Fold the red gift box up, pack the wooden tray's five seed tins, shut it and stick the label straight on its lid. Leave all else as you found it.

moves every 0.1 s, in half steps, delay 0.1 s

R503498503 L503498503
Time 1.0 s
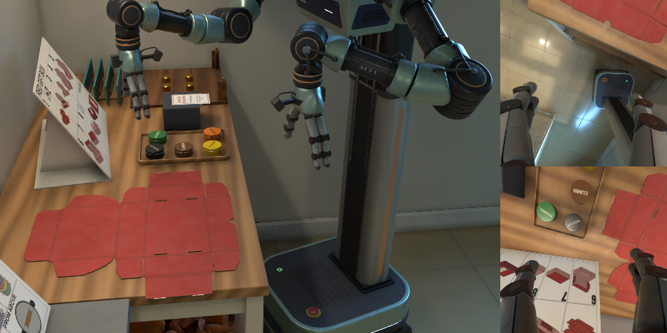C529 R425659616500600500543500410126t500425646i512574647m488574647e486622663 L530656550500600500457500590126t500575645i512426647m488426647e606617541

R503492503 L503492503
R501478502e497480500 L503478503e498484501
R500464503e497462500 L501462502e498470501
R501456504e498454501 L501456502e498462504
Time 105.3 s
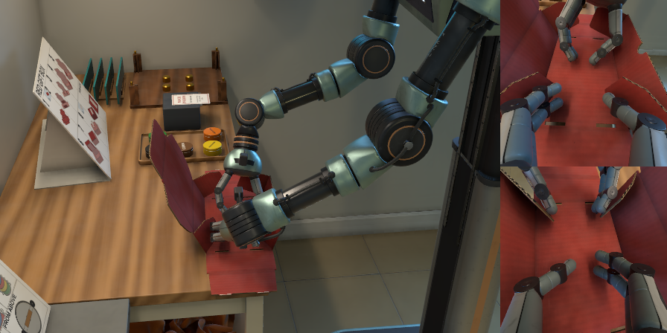C529 R492700552486579440401485502025t500481643i512524646m488521645e571622602 L494698528493564576600500509056t500535645i512461647m488462647e565618493

Lt500508500i500495500m500494500
Lt500507500i500494500m500495500
L500498494t500505500m500496500
L501498483503500500500t500504500i500496500
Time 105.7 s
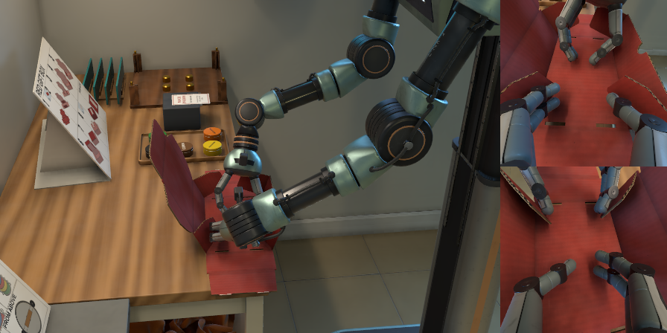C529 R492700552486579440401485502025t500481643i512524646m488521645e571622602 L494698528493564576600500509068t500542645i512458647m488457647e565618493

L503496469506500500500t500503500m500498500
L505496456506500500500t500503500i500497500
L504498449506500500500
L505498446506500500500m500499500
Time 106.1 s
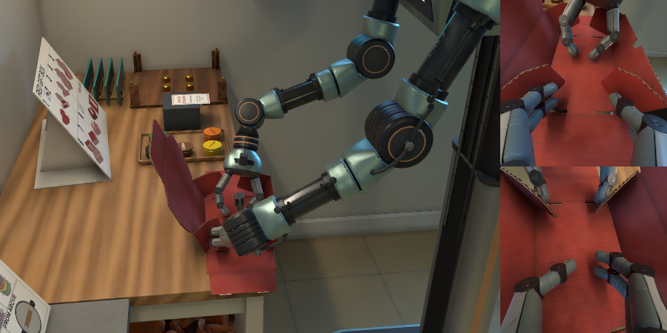C529 R492700552487579440401485502025t500481643i512524646m488521645e571622602 L495697522493562578600500509074t500546645i512455647m488454647e564617488

L505486438506502500500
L507470428t500502500i500498500m500498500
L505470444
L503484476i500499500
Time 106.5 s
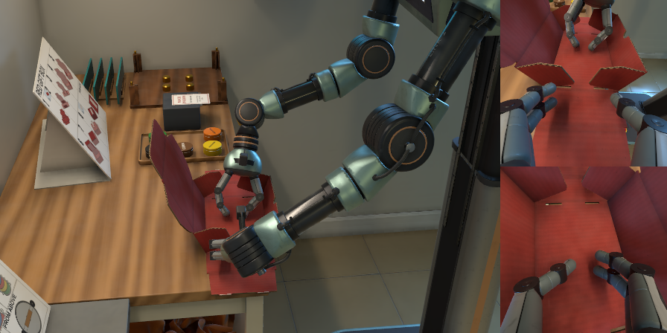C529 R492700552487579440401485502025t500481643i512524646m488521645e571622602 L496694509493559580600500509077t500548645i512453647m488453647e563614480

hold
hold
L501500502500502503500t500499500i500501500m500501500
L508496494496516517500t500490500i500509500m500509500
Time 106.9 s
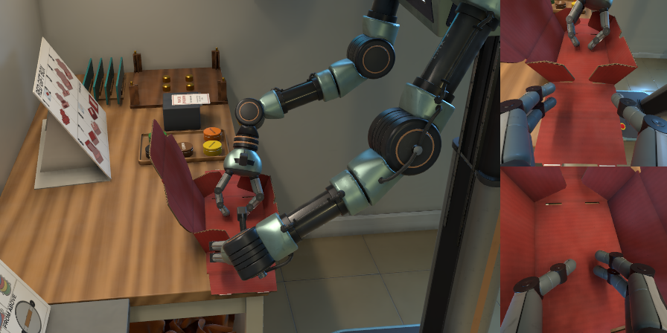C529 R492700552486579440401485502025t500481643i512524646m488521645e571622602 L496692505493559580600500508079t500549645i512452647m488452647e564614478

L517490486490530532500t500488500i500512500m500512500
L520488483488538542500t500490500i500512500m500512500
L521488485488540542500t500498500i500502500m500502500
L518488485488540542500t500491499i500507499m500507499
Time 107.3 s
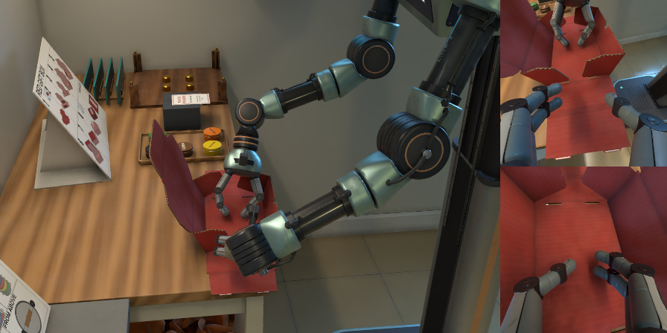C529 R492700552486579440401485502025t500481643i512524646m488521645e571622602 L499691503496563578597520489058t500538645i512463647m488463647e568616477

L518488485488538542500t500497500i500503500m500504500
L520490486488538542500t500496500i500505500m500505500
L520488486488540542500t500492499i500506499m500506499
L518488485487540540500t500481495i500514497m500514497
